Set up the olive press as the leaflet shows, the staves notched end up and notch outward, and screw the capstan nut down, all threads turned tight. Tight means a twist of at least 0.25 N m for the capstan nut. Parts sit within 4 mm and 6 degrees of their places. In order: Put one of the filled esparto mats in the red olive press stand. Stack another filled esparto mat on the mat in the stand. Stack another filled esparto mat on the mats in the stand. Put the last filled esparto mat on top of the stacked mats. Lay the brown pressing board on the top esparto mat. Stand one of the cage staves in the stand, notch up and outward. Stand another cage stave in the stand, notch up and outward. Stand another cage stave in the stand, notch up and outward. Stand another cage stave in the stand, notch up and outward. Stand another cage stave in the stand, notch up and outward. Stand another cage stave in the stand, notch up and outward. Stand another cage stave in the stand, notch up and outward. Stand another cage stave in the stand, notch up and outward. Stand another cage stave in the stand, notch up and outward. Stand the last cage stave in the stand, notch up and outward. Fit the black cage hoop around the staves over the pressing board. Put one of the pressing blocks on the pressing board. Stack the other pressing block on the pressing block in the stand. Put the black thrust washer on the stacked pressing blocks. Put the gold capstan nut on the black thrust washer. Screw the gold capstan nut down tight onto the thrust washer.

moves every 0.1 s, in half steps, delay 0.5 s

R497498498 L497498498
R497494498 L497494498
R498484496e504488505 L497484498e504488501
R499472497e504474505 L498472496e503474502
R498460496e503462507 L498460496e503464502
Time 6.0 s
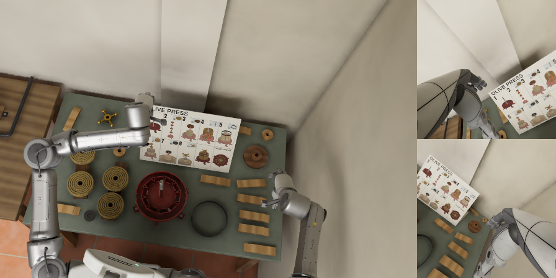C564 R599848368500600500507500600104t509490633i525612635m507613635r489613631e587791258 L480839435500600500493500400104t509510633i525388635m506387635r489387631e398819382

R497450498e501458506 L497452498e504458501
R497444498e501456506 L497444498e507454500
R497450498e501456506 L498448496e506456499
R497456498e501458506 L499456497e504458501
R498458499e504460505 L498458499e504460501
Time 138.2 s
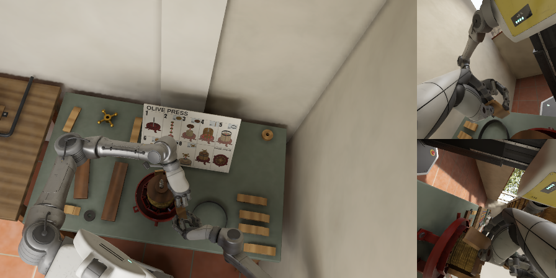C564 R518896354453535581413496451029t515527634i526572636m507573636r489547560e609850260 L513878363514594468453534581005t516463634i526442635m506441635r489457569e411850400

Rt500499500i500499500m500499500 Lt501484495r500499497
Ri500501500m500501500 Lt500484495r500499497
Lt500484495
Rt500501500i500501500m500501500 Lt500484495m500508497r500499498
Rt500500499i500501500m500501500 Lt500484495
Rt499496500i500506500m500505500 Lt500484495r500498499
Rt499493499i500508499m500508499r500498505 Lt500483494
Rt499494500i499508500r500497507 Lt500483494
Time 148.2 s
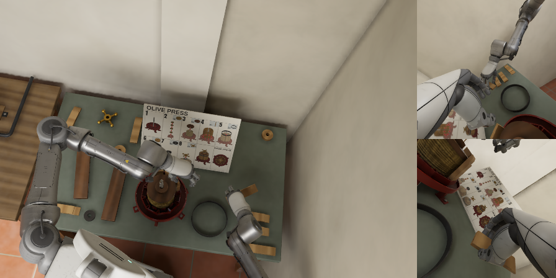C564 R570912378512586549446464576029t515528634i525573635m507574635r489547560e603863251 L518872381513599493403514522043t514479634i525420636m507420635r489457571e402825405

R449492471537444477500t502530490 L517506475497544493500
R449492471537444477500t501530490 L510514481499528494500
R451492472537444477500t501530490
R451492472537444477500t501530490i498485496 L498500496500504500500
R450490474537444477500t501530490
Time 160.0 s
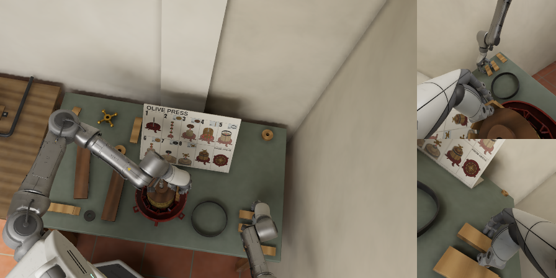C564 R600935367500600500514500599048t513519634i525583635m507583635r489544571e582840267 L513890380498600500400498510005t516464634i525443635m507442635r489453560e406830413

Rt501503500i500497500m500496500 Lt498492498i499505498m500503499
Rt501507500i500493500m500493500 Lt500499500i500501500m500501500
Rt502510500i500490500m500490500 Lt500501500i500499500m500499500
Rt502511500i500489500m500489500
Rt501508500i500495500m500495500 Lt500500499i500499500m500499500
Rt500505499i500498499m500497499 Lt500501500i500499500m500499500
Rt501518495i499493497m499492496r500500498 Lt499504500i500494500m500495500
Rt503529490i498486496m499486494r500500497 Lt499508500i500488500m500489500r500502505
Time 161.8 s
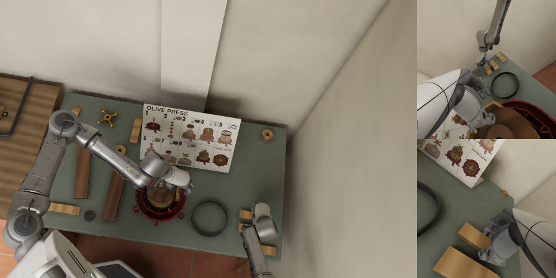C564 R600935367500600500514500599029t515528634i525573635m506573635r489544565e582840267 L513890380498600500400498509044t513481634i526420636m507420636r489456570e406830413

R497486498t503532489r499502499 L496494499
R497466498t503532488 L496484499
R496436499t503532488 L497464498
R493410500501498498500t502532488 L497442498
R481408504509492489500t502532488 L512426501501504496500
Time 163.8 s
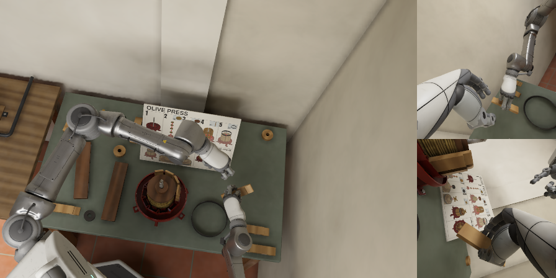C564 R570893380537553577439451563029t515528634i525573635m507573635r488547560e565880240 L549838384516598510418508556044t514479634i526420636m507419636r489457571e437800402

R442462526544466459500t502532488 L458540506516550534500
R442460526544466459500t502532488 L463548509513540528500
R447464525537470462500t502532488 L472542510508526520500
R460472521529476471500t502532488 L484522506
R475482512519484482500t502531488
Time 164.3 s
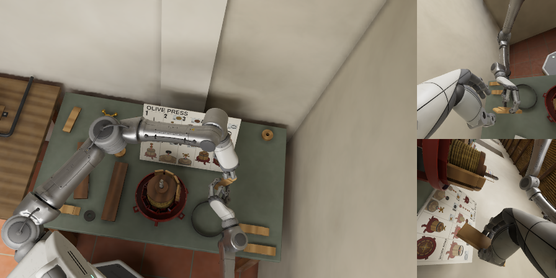C564 R554882386520505598409464520029t515528634i525573635m507573635r488547560e552895250 L548835386503598522459481589044t514479634i526420636m507419636r489457571e456796388

R487490506t502531488
R493494500t502531489
Rt502531489
Rt502531489
Rt502532489
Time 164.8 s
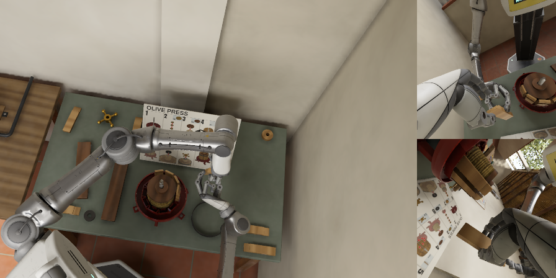C564 R541872392490471595401493488029t515528634i525573635m507573635r488547560e551893265 L542844388492595529488470595044t514479634i526420636m507419636r489457571e461799384

Rt502532489
R497498501t502531489 L493500500
Rt502532489
Rt502532489
Rt502532489
Rt502532489
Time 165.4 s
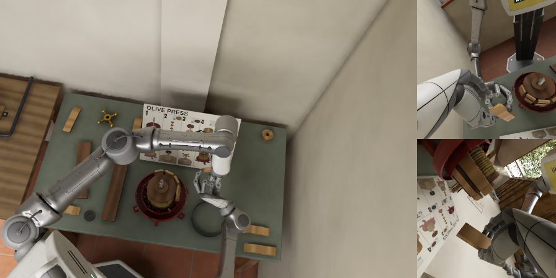C564 R540871393488469594401495486029t515528634i525573635m507573635r488547560e551893266 L542844388492595529488470595044t514479634i526420636m507419636r489457571e461799384

Rt502532489 L496500499t500497500i500502500m500502500
Rt502532489 L494510501502502501500t501494500i500505500m500505500
Rt502532489 L492522504i500505500m500505500
Rt502532489 L493530507502502501500t501495500i500505500m500505500
Rt502532489 L493532510t501496500i500505500m500505500
Rt501532489 L493530507t501496500i500505500m500505500
Rt501532489 L493526507t501496500i500505500m500505500
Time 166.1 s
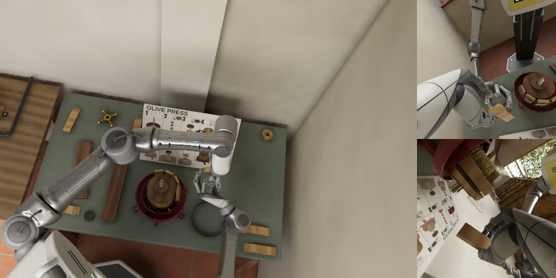C564 R540871393488469594401495486029t515528634i525573635m507573635r488547560e551893266 L541845388492595529488470594041t514478634i526421636m507420636r489457571e461799384

Rt501532489 L494514506t501496500i500505500m500506500
Rt501532489i499484496 Lt501496500i500505500m500506500
Rt501532489 L495498497t501496500i500506500m500506500
Rt501532489 Lt501496500i500506500m500506500
Rt501531489 Lt501495500i500506500m500506500
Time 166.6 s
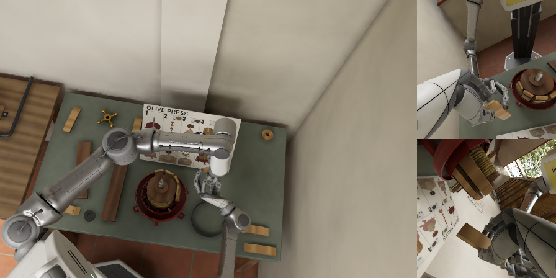C564 R540871393488469594401495486029t515528634i525573635m507573635r488547560e551893266 L541854390491595530489469594026t515471634i526429636m507429636r489457571e460804386

Rt501531490 Lt501496500i500506500m500506500
Rt501530490i498485496 Lt501495500i500506499m500501499
Rt501530490 Lt500497499i499502499m500503498
Rt501529490i498486496m498485494 Lt501490497i499504498m500505497r500500498
Rt501529490 Lt502484494i498507497m500508496r500500497
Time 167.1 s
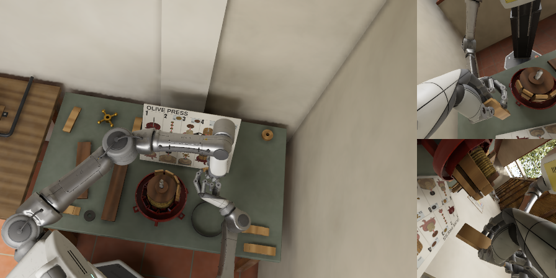C564 R540871393488469594401495486029t515528634i526573636m508573635r488547560e551893266 L540855391491595531489469594011t516465634i526437636m507437636r489457571e460805386

Rt501529491 Lt502483494i498509497m499509496r500500497
Rt501529490 Lt502483494r500500497
Rt501529490 Lt501484494i498510496m499509496r500500497
Rt501529490 Lt501484494r500500497
Rt501530490 Lt501484494r500500497
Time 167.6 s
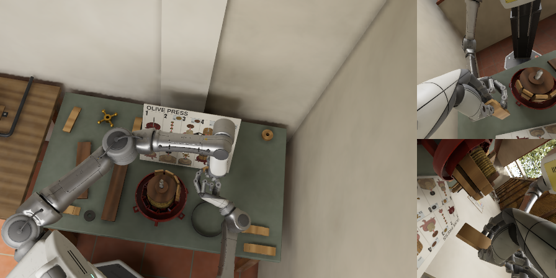C564 R540871393488469594401495486029t515528634i527573636m507573635r488547560e551893266 L540855391491595530489469594006t516462634i526440636m507440635r489457570e460805386

Rt501530490i497485495 Lt501483494i498508497r500499497
Rt501530490 Lt501483494r500499497
Rt501530490 L497496498t501483494
Rt502531490m500484494 Lt501483495r500499498
Rt502532489i498484495 Lt501483495
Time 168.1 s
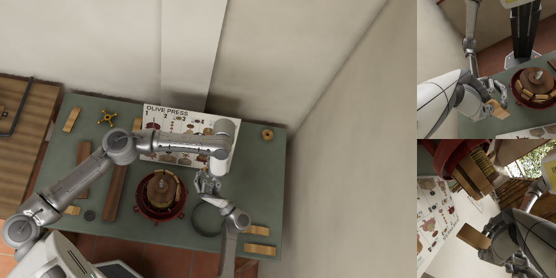C564 R540871393488469594401495486029t515528634i527573636m506573635r488547560e551893266 L540855391491595530489469594005t517462634i526441635m507441635r489457565e460805386

Rt502532489 Lt501483494r500499499
Rt502532489 Lt501483494r499498499
Rt500517496i499492498m499492497 Lt501483494
Rt500500501i499500500m500499500 Lt501483494
Rt500499500i500501500m500501500 Lt501483494
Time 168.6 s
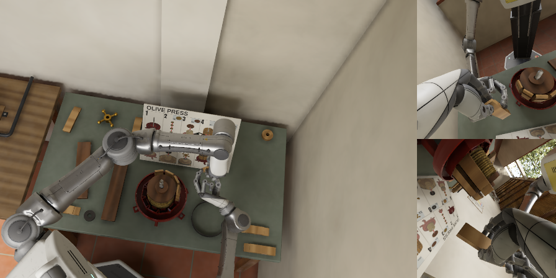C564 R540871393488469594401495486029t515527634i525572635m507573635r488547560e551893266 L541855391491595530489469594005t517462634i525440635m507440635r489455561e460805386

Lt501483494
Rt500501499i500501500m500501500 Lt501483494m499508497
Rt500500499i500501500m500501500 Lt501483494
Rt499496500i500505500m500505500 Lt501483494
Rt499492500i500509500m500509500r500498505 Lt501483494
Rt499494500m500507500r500499505 L494498498t501483494
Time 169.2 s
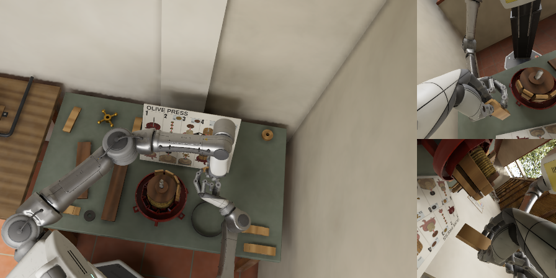C564 R540871393488469594401495486033t514525634i525574636m507574636r488547560e551893266 L541855391491595530489469594005t517462634i525440636m507440635r488453560e460805386

Ri500504500r500499506 Lt501483494
Rr501499506 Lt501483494
Rt500501500 Lt501483494
R498502492r501498504 Lt501483494
R500506478r500499502 Lt501483494
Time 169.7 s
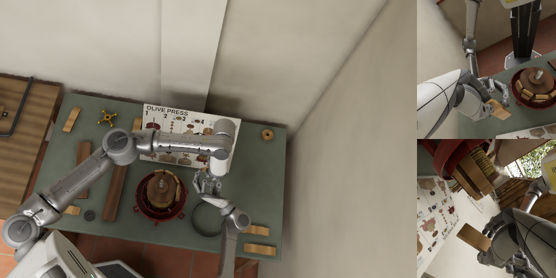C564 R540871393488469594401495486047t513519634i525582636m507582636r488545564e551893266 L540855391491595530489469594005t517462634i525440636m507440636r488453560e460805386

R503512459 Lt500483494
R507518442496502502500 Lt500483494
R518524440487510513500 L489504491501494498500t500483494
R534528453473522526500 L477516477502486494500t500483494e460506536
R540530464465530534500 L460532459499474490500t500483494e432514558
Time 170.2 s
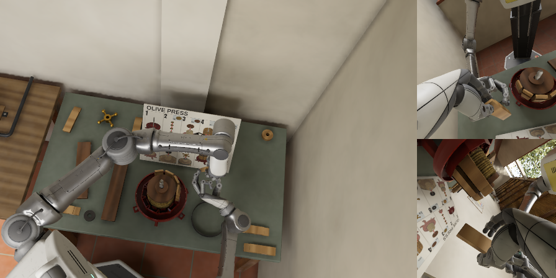C564 R540872391488469594401495486048t513519634i525583636m507583636r490543571e551893264 L540855391491595530489469594005t517462634i525440636m507440636r488453560e460805386

R544532469460534538500 L442546442498464484500t500483494e412526571
R546532470460536538500 L433556431498458482500t500483494e401532569
R548532472460536538500 L430560425495456482500t500483494e408530556
R549532470459536540500 L433560424495456482500t500483494e415530545
R550532471459536540500 L434560425495456482500t500483494
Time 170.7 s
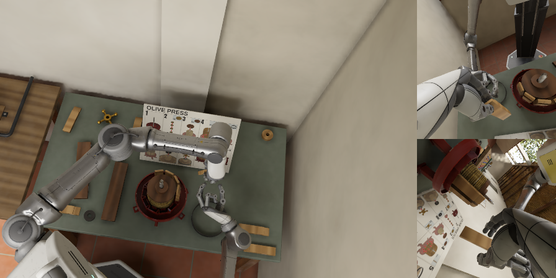C564 R548880378506486599403478503048t513519634i525583636m507583636r489544571e550896245 L537859386492595531478468592005t517462634i525440636m507441636r488453560e452806393

R552530472460536538500 L440552431497460483500t500483494
R553532475459534537500 L450542445496470488500t500483494
R553530478457534539500 L468526465497482491500t500483494
R554530476457534539500 L487510484498492496500t500483494
R554532476459534537500 L495502497498498499500t500483494
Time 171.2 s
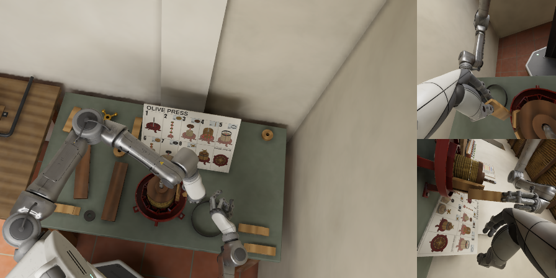C564 R563891370534531589424454546048t513519634i525583636m507583636r489544571e554889230 L520874367495596527440476576005t517462634i525440636m507441636r488453560e429813407

R557532475459536537500 Lt500483494
R557532475459536537500 L496498499t500483494
R557532475457534539500 Lt499483494
R557532475457534539500 Lt499483494
R559532477457534539500e529414565 Lt499483494
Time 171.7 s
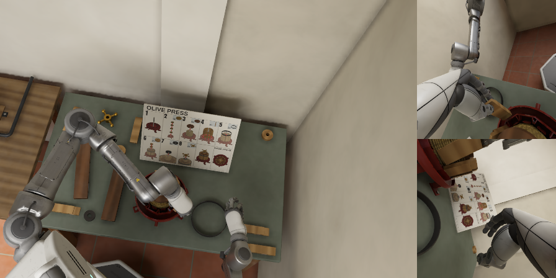C564 R578902363538573556461458582048t513519634i525583636m507583636r489544571e572863228 L514881359498597525427482566005t517462634i525440636m507440636r488453560e423819410

R549538480463530533500e518442563 Lt499483494
R532546485476520522500 Lt499483494
R516538491485512512500 Lt499483494
Lt499483494
R497500501 Lt499483494
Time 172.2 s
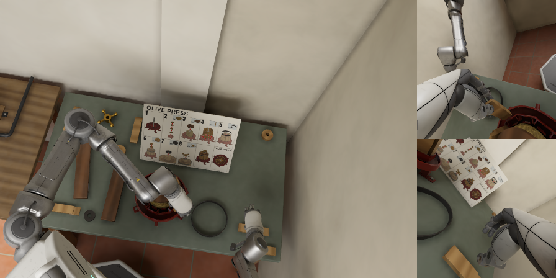C564 R594914355518598513501486599048t513519634i525583636m507583636r489544571e583837240 L513881359498597525427482566005t517462634i525440636m507441636r488453560e422820410

Lt499483494
Lt499483494
Lt499483494
Lt499483494
L498498499t499483494
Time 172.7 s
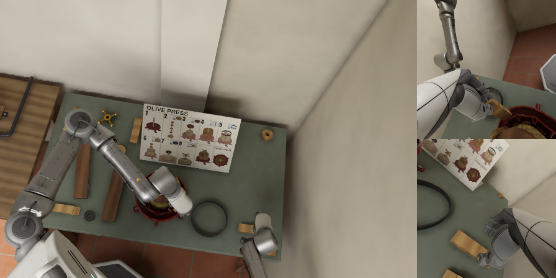C564 R599921352507600499512500599048t513519634i525583636m507583636r489544571e585834247 L513881359498597524427482566005t517462634i525440636m507441636r488453560e423820410

Lt499483494
Lt499483494
Lt499483494i499508497
Lt499483494
R497500501 L496500502t498483494
R496518499 L488502507500502500500t498483494
R497536498 L480506513501504498500t498483494
R498550499 L476508518501504498500t498483494
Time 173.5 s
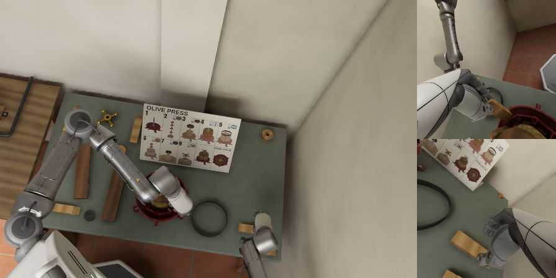C564 R599922352507600499512500599048t513519634i525583636m507583636r489544571e585834247 L514881359498597524427482566005t517462634i526440636m507440636r488453560e423820410

R497552501 L478510519500504500500t498483494
R496540499 L485510512t498483494
R497522498 L493510503t498483494
R498506499 L497508498t498483494
R498500499 L497506498t498483494
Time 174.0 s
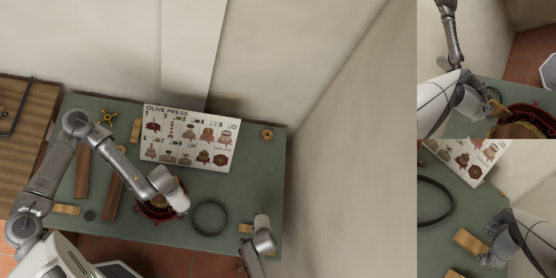C564 R599929352507600499512500599048t513519634i525583636m507583636r489544571e584839248 L511882361499597525428482567005t517462634i526440636m507440636r488453560e419820411

L497502493t498483494
L498500489t498483494
L497498486t498483494
L498498489t498483494
L497500501494500498500t498483494
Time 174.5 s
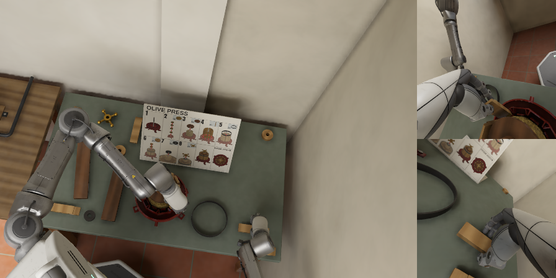C564 R599935352507600499512500599048t513519634i525583636m507583636r489544571e583844249 L509885363499597525429482568005t517462634i526440636m507440636r488453560e417822411

L494500516487500498500t498483494
L493502529481500497500t498483494e466504508
L495504533476500496500t498483494
L494508534476500496500t498483494
L494510534478500497500t498483494
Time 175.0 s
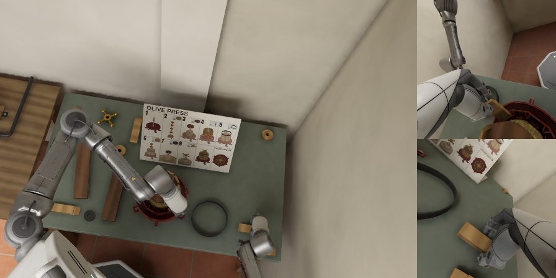C564 R599935352507600499512500599048t513519634i525583636m507583636r489544571e583844249 L509885361499597523429483568005t517461634i526440636m507440636r488453560e417823411

L493514524484500499500t498483494
L496514514t498483494
L497510505t498483494
Lt498483494
L497500498t498483494
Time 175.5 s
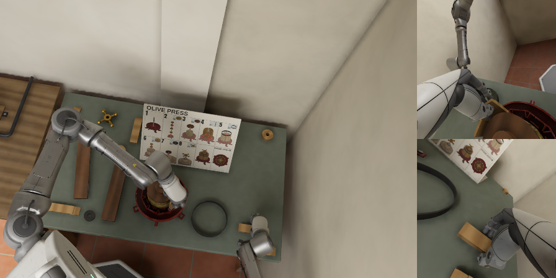C564 R599935352507600499512500599048t513519634i525583636m507583636r489544571e583844249 L508887369502600504429499570005t517461634i526440636m507440636r488453560e408826413

Lt498483494
Lt498483494
Lt498483494
Rt500501500i500498500m500497499 Lt498487496i498506498m500506497
Rt501505500i500494500m500494499 Lt499496499i499502499m500502499
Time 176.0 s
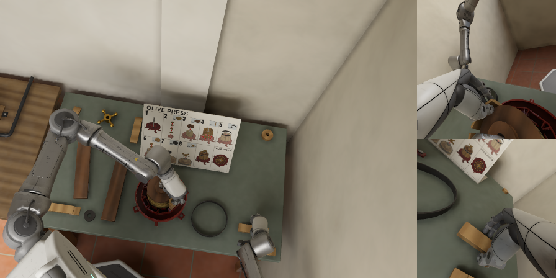C564 R599935352507600499512500599048t513519634i525583636m507583636r489544571e583844249 L508890370502600501429501570005t517462634i526440636m507440636r488453560e407828413

Rt501508501i500491500m500491500 Lt500501500i500499500m500499500
Rt502510500i500490500m500489500
Rt502510500i500494500m500490500 Li500499500m500499500
Rt500501500i500499500m500499500 Lt500500499i500499500m500499500
Rt501513496i499494498m499495497r500500499 Lt500503500i500497500m500497500
Rt502525492i499488496m499489495r500500497 Lt499507500i500493500m500492500r500501503
Rt504534488i498484495m499484493 Lt498509500i500490500m500490499r501503507
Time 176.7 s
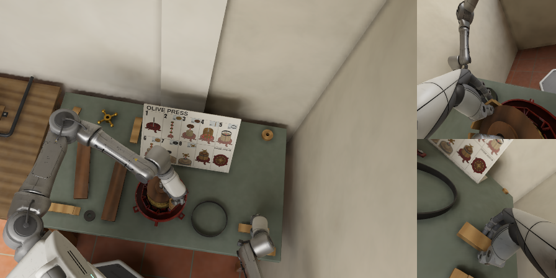C564 R599935352507600499512500599033t514526635i525575636m507575636r489544571e583844249 L508890370502600501429501570008t516464635i526439636m507439636r488453560e407828413

Rt503532489i498484495r500500497 Lt498510500i500489500m500489499r501503507
Rt503532489i498483495r500500497 Lt498510500i500489500m500489500r501502507
Rt503532489r500500497 Lt499508500i500491500m500491500
Rt503532489r500500497 Lt499504500r500500503
Rt503532488r500501497
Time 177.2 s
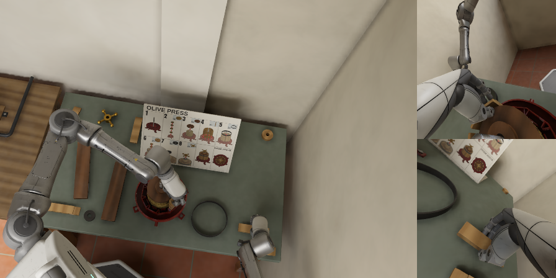C564 R599935352507600499512500599029t515528634i526573635m507573635r489544569e583844249 L508890370502600501429501570021t515469634i526432636m507432636r489454563e407828413

Rt503532488i498484495r500501497
Rt503532489r500501497 Lr500500501
Rt503532489r500501498
Rt503532489
R497494498t503532489r500502499 L498496499
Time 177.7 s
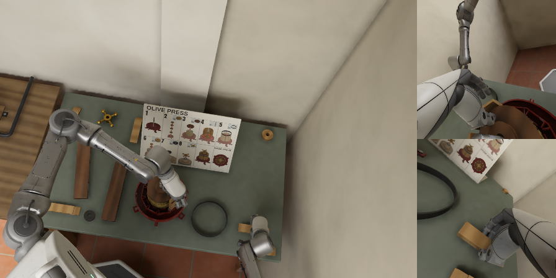C564 R599935352507600499512500599029t515528634i526573635m507573635r489544564e583844249 L508890370502600501429501570043t514479634i526420636m507420635r490456571e407828413

R497476498t503532489 L497488498
R497450501t503532489 L497476498
R496422499501498498500t503532489 L496454499
R490404501503496495500t503532489 L502432501500502500500
R478414504512484482500t502532489 L529422500505518496500
R463434509521472468500t502532489 L559422498511536491500
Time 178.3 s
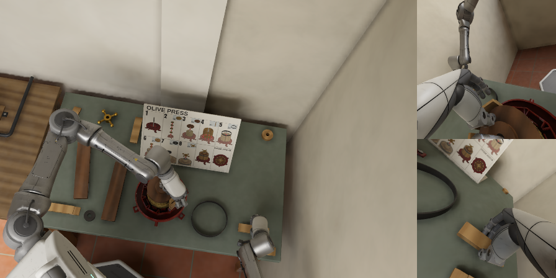C564 R599934352507600499512500599029t515528634i526573635m507573635r489546561e583843249 L508890370502600501429501570044t514479634i526420636m507419635r489456571e407828413

R455454511527464460500t502532489 L576424498514544490500
R452460514530460455500t502532489 L579424497517546489500e594460471
R450462515533458454500t502532489 L578424499517546489500
R448460513533458454500t502532489 L575424499515546488500
R448462513533458454500t502532489 L575426499515546488500
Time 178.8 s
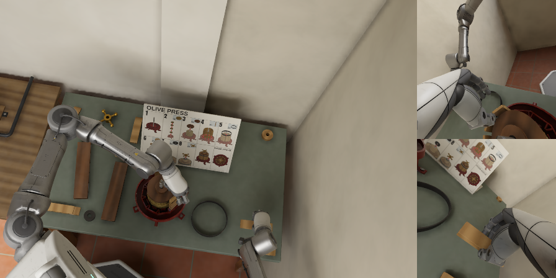C564 R596914353517598507504493600029t515528634i526573635m507573635r489547560e584835241 L512874371504600503436500577044t514479634i526420636m507419635r490456571e414819412

R452464514533458454500t502532489 L572430500515544488500
R455464513531458453500t502532489 L564454501514536490500
R457464515532458452500t502532489 L551480503511526491500
R456464516534458453500t502532489 L527494503506514494500
R458466516533458454500t502532489 L505498503
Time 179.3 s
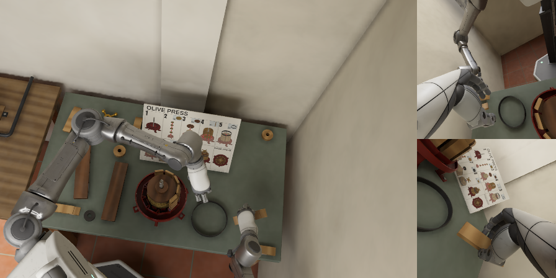C564 R585902359545578544461473588029t515528634i526573635m507573635r489547560e578850229 L535855371518598512474493596044t514479634i526420636m507419635r489456571e439810402

R458464516533460454500t502532489
R458464516534460453500t502532489
R462464518532458452500t502532489
R463464519531458453500t502532489
R464462522533458454500t502532489
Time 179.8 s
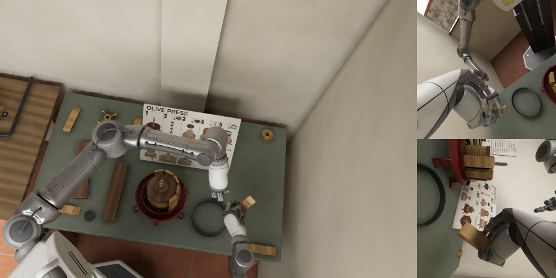C564 R574891364546539579421477557029t515528634i526573635m507573635r489547560e568871225 L549847371527595514498486599044t514479634i526420636m507419635r490456571e452807393

R464462522531460456500t502532489
R469470518524468463500t502532489i498483495
R478476512518478473500t502532489
R487486506509488487500t502532489
Rt502532489
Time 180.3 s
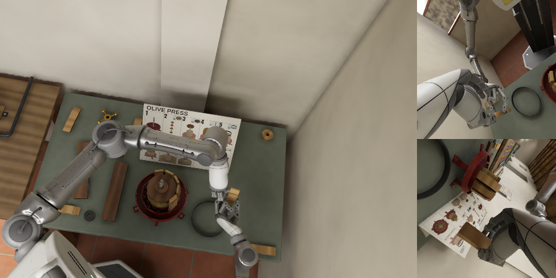C564 R563879369520497598402505520029t515528634i526573635m507573635r489547560e562882233 L549846372528595514497486599044t514479634i526420636m507419635r490456571e452807393

Rt502532489
Rt502532489
Rt501532489
Rt501532489
Rt501532489 L498504499503500499500t501496500i500505500m500504500
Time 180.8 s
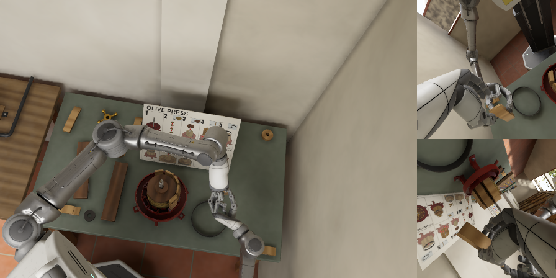C564 R556873373496478598404527502029t515528634i526573635m507573635r489547560e563882240 L549847372528595514497486599044t514479634i526420636m507419635r489456571e452807393

Rt501532489 L502516497506500502500t501494500i500506500m500505500e511498491
Rt501532489 L505526496506500502500i500506500m500505500
Rt501532489 L507530500504500501500t501495500i500506500m500505500
Rt501532489 L505534503t501496500i500506500m500505500
R497496501t501532489 L505530503t501496500i500506500m500505500
Rt501532489 L502520504t501495500i500506500m500505500
Rt501532489 L499508502t501495500i500506500m500505500
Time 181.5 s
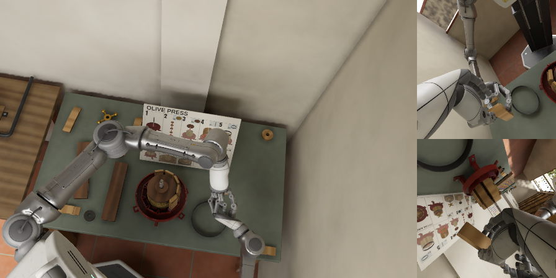C564 R556873373496479598404527502029t515528634i526573635m507573635r489547560e563882240 L550850372527595517497483598034t514475634i526425636m507424635r490456571e453807392

Rt501532489 Lt501496500i500506500m500505500
Rt501532489 Lt501496500i499507500m500505500
Rt501532489 Lt501496500i499507500m500505500
Rt501532489 Lt501495500i500507499m500505500
Rt501532489 Lt500499500i500503499m500505500
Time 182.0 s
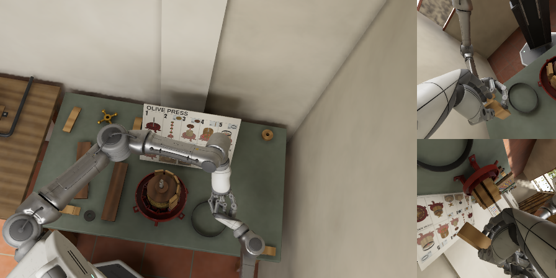C564 R556873373496479598404527502029t515528634i526573635m507573635r489547560e563882240 L552857373526595518498482598019t515468634i526434636m507432635r490456571e455811392

Rt501532489 Lm500505500
R496498499501498498500t501532489 Lt500500499i499501499m500506499
Rt501532489 Lt501493499i499504499m500501499
Rt501532489m500485494 Lt502486496i499507498m500503497r500500497
Rt501532489 Lt502480494i498509497m499505496
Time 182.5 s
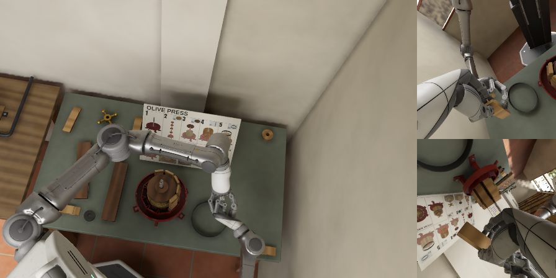C564 R556873373496479598404527502029t515528634i526573635m507573635r489547560e563882240 L552857373527595518497482598008t516465635i526441636m507440636r490456571e455811392

Rt501532489 Lt502481494i497510496m499508496r500500497
Rt501532489 Lt502482494i497511496r500500497
Rt501532489 Lt501482494r500500497
Rt501532489 Lt501482494r500500497
Rt501532489 Lt501482494r500500497
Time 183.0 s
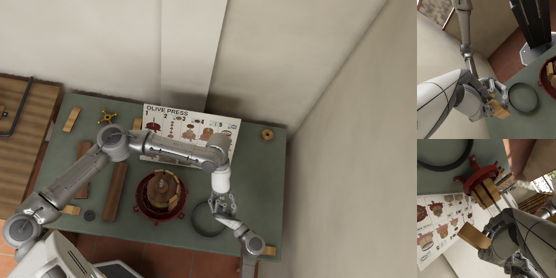C564 R556873373495478597404527501029t515528634i526573635m508573635r489547560e563882241 L552857373527595518497482598005t516463634i526441636m507441635r490456569e455811392

Rt501532489 L497496498t501482494r500499497
Rt501532489 Lt501482494r500499497
Rt501532489 Lt501482494r500499497
Rt501532489 Lt501482494
Rt501532489 Lt501482494r499499498
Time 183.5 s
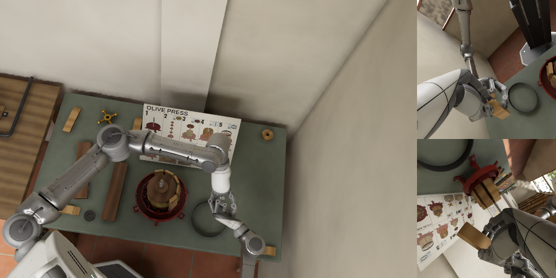C564 R556873373495478597404527501029t515528634i526573635m508573635r489547560e563882241 L552857373527595518497482598005t516463634i526442636m507441635r490456565e455811392

Rt501524492i498487496m499489496 Lt501482494r499498499
Rt500508498i499496499m500496499 Lt501482494m500507497
Rt500499500i500501500m500501500 Lt501482494
Lt501482494
Ri500501500m500501500 Lt501482494
Rt500500499i500501500m500501500 Lt501482494
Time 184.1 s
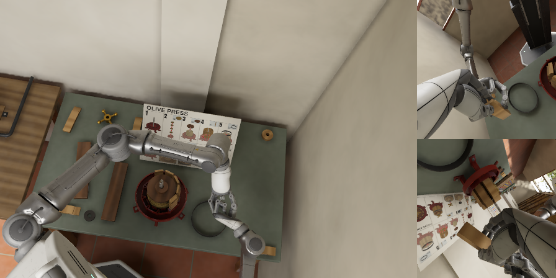C564 R556873373495478597404527501029t515527634i526573635m508573635r489547560e563882241 L552857372527595518497482598005t516463634i526442636m507441635r489454560e455811392

Rt500498500i500503500m500503500 Lt501482494
Rt499494500i500507500m500507500r500499503 Lt501482494
Rt499492500i500508500m499508500r500499505 Lt501482494
Rt499495500i500505500m499505500r500499506 Lt501482494
Rr500499506 Lt501482494
Rr500499505 Lt501482494
